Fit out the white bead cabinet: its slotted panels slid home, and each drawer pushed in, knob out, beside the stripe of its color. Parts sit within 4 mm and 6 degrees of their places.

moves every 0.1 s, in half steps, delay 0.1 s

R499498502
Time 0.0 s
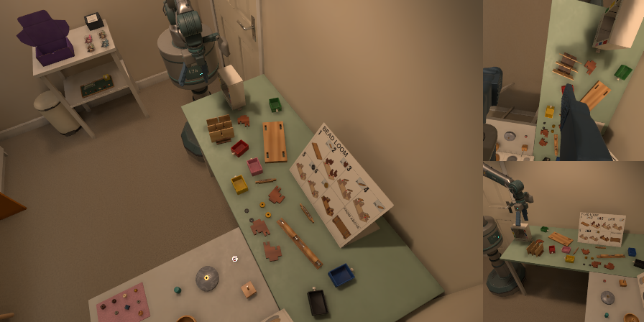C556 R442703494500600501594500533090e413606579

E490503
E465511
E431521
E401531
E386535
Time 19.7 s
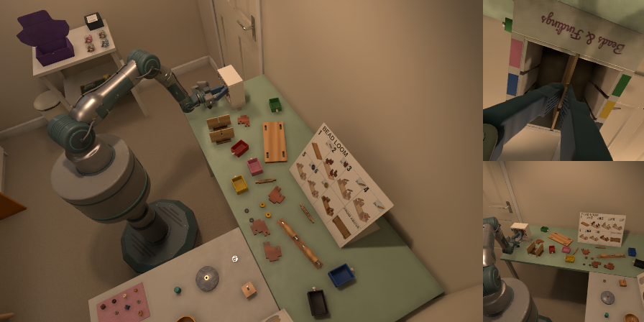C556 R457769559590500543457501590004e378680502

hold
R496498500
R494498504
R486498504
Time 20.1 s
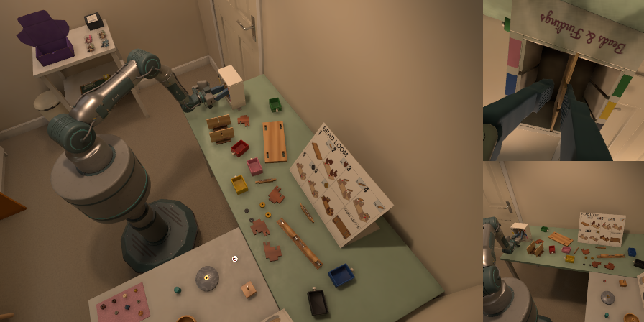C556 R457769559590500543457501590018e378680502

R476496495
R455496480
R431498468
R433498470
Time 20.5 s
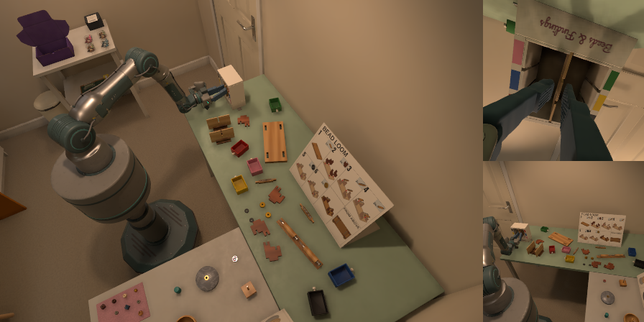C556 R453769558590500543457501590018e376679504

R463498481
hold
R502498498
hold
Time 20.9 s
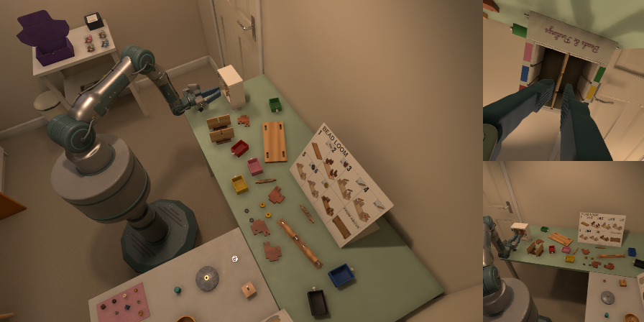C556 R444769555590500543457501590018e373677506

R497496492500502502503
R497496464497504510500
R494494432493508519500
R489490402491512525500
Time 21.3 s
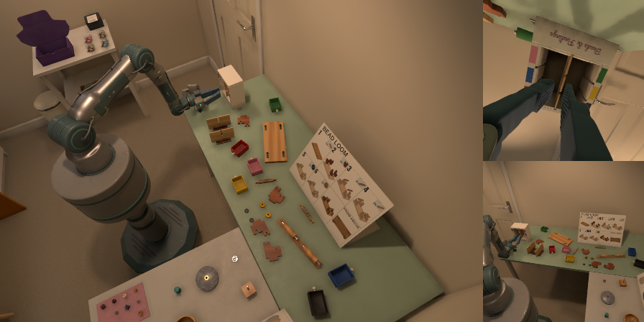C556 R444769552591502542458500591018e373675505

R482490393490514528500
R476490390491514529500
R473488389491514526500
R467488391490516524500
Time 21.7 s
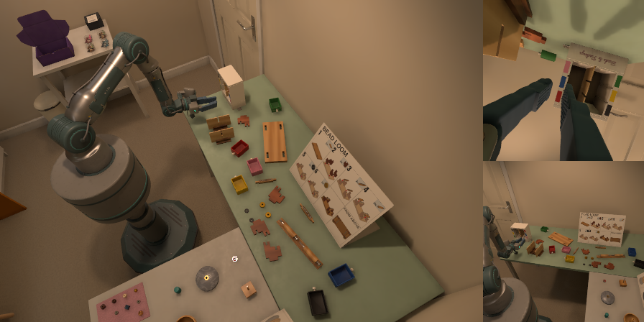C556 R440767530591524533466499594021e374659500

R462488395491516524500
R464488408494514521500
R470490426496510515500
R482494456
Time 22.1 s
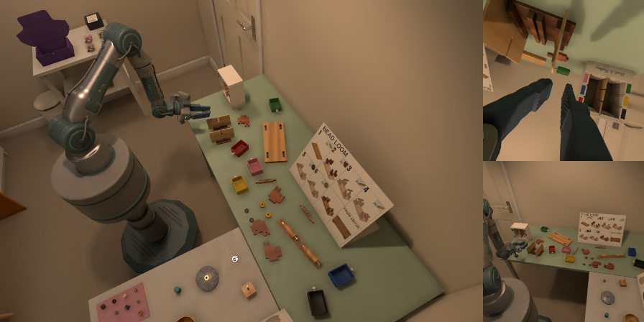C556 R433765510589539523475499597021e373645493

R492498482497504503500
hold
hold
hold
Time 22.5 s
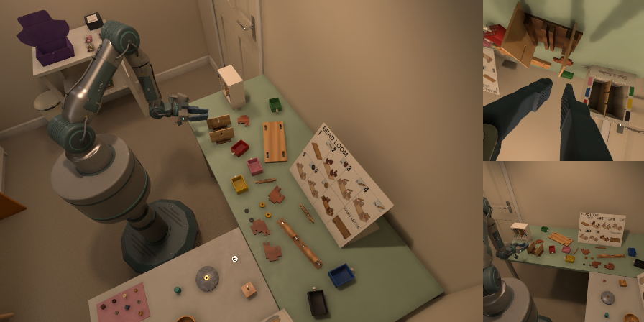C556 R432765507588542521477500597021e373643491

R509524498
R519550496498500500500
R522562495496500499500
R515552495
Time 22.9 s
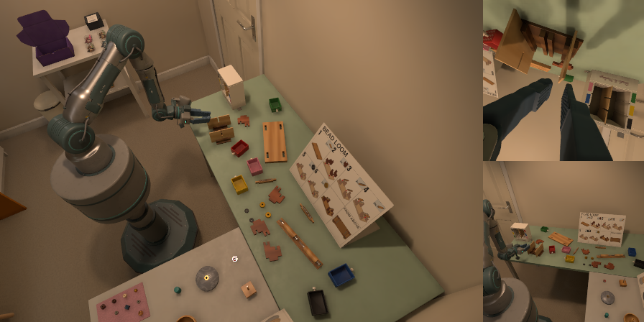C556 R434772506589542520478501597021e376647493

R508540494
R506528493
R504514495
hold
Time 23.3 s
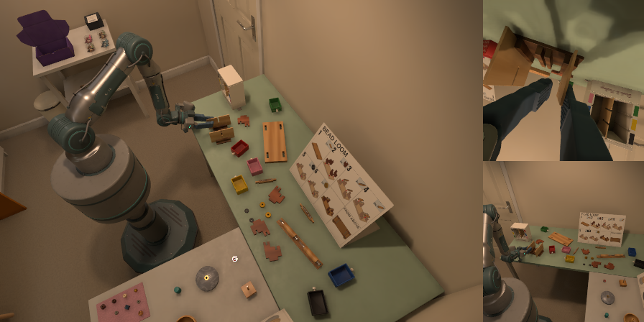C556 R436780505589542520477502597021e380657494

hold
R499496498500500500479
hold
hold
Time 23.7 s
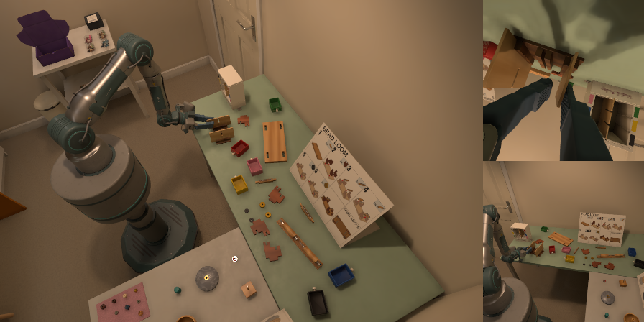C556 R437780505589542520477502597015e380657494

R498498499
R498494499
R498470499
R498440499
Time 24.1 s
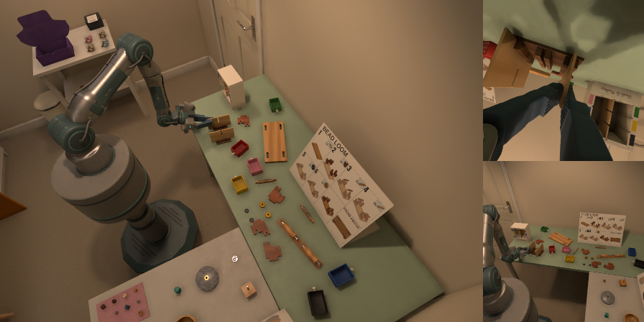C556 R436780505589542520477502597003e380657494

R498414499
R497408497
R497436497
hold
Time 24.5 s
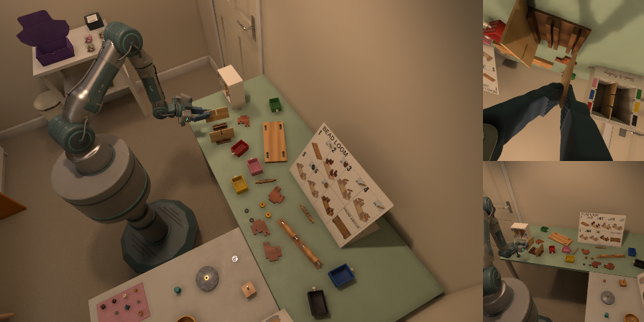C556 R436763505589542520477502597003e376643489

hold
hold
hold
R518468519518498495500
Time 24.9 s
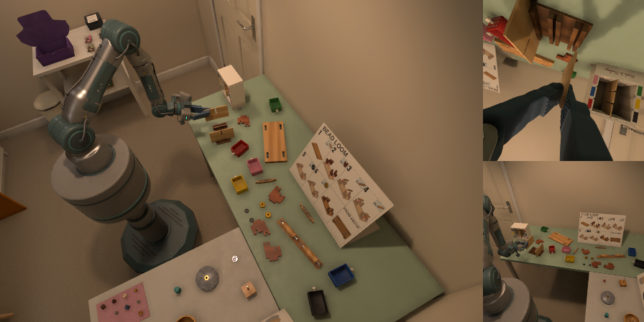C556 R436763505589542520477502597003e375640488

R536438541536494491500
R550416557549488489500
R548412561554484489500
R549414569557482490500
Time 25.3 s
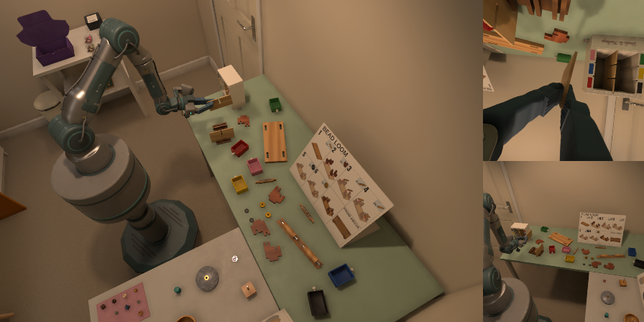C556 R444751514589530533472479594003e377637484

R547420571558478493500
R544430576557474495500
R543438577555472499500
R540448578552468502500
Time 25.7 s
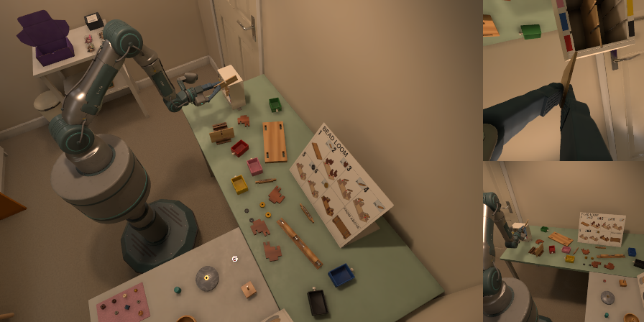C556 R454736529584510554459447574003e381636479

R538454576550464505500
R535460572548460508500
R529464568544456510500
R524470561540454511500
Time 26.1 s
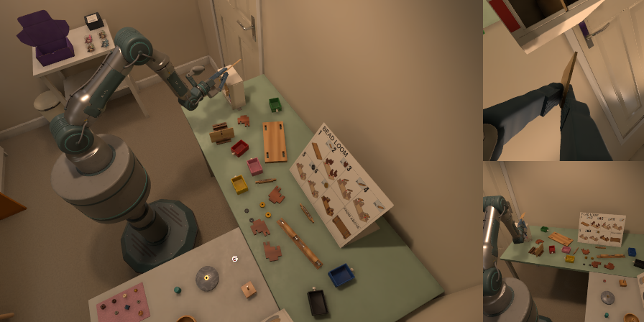C556 R461728543571493570449427545003e389643476

R520474552536452515500
R513480543531448515500
R507484533526446515500
R502494520518444519500
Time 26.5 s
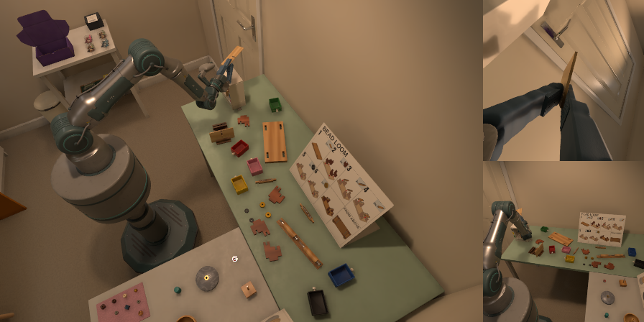C556 R466723555543477587449414502003e397653473

R499502510512444521500
R494512496504444522500
R493524486497444522500
R491536473489444523500
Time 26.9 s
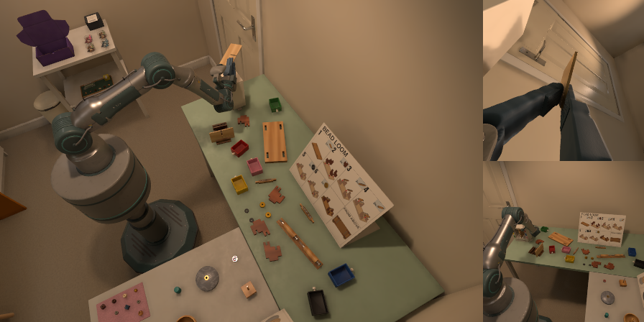C556 R466724556511474596467408479003e405664467

R492548463481446523500
R494558450473452523500
R496562442469456522500
R497562441466466521500
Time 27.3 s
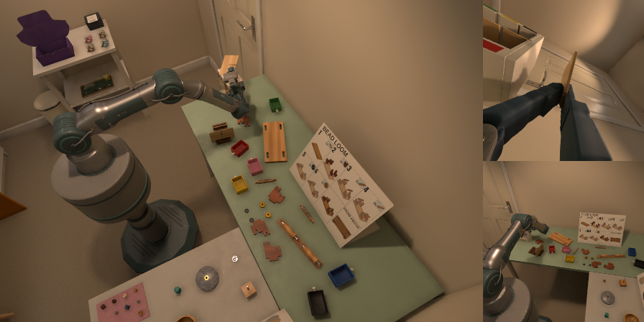C556 R465734549480486597490402484003e412677460

R498552448470474515500
R497530470481486509500
R496510488
hold
